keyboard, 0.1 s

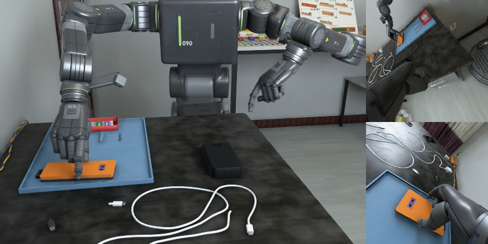R -230 382 764, 0 100 -1, 6 -1 -100, 41, tips 15 9 125, 15 88 125, 6 43 74, -10 40 64, -22 40 57. L 254 340 1038, 11 99 3, 96 -11 27, 0, tips 33 -77 94, 29 -110 121, 6 -41 64, -10 -37 59, -22 -37 55. Base. Camera 1161, 0 35 94, 100 1 0

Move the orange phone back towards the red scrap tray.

R> r3 z5 thumb 0 -3 -1 index 0 2 0
